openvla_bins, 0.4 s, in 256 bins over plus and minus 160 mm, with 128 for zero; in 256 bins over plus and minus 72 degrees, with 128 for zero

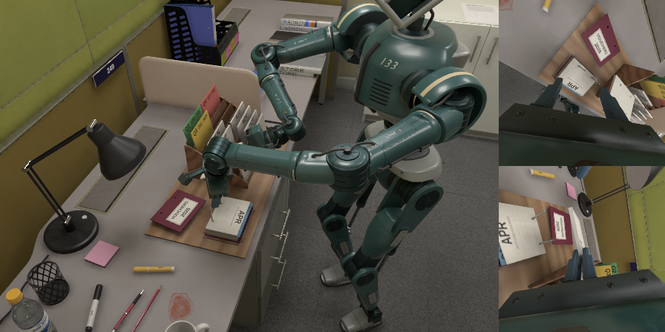R -50 -28 1271, -88 40 27, -48 -74 -48, 5. L -103 72 1146, -15 50 86, -22 -86 46, 70. Base. Camera 1047, -2 -74 -67

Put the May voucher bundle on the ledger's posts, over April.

139 185 126 136 110 148 1 128 128 128 128 128 128 162 128 128 128
